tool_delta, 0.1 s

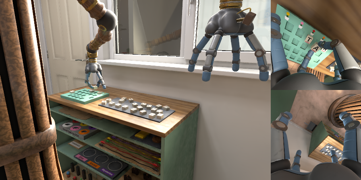R 274 99 578, 0 100 0, -69 0 73, 195, tips 0 -110 179, 109 0 179, 0 109 179, -109 0 179. L -316 341 1381, 0 100 -1, 74 0 67, 29, tips 0 24 179, 136 0 166, 0 -24 179, -135 0 166. Base. Camera 419, 0 26 96, 100 1 0

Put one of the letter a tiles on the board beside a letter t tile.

R500500500500500500500 L549489503499501486485t500498500i500500500m500503498r500500500 B500500500
